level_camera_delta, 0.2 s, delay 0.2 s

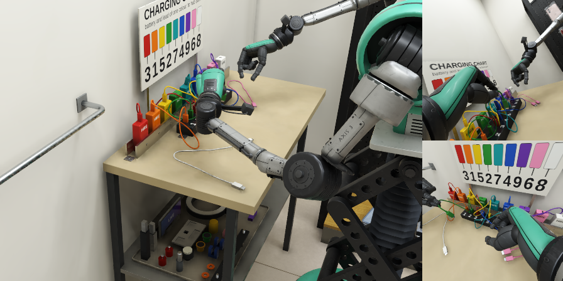R 139 608 1483, -23 79 -57, -95 -5 32, 11, tips 15 29 125, 15 65 125, 7 44 74, -10 41 66, -21 39 60. L 50 571 1311, 18 50 85, 7 85 -52, 0, tips 16 -42 125, 18 -53 126, 6 -45 63, -10 -43 56, -22 -42 51. Base. Camera 744, 2 50 87, 100 -4 0

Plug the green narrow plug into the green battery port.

R500500500t500500500i500500501m500500499r500500500l500500500 L517516486518519502500t501486495i501515494m500500500r500500500l500500500 B500500500
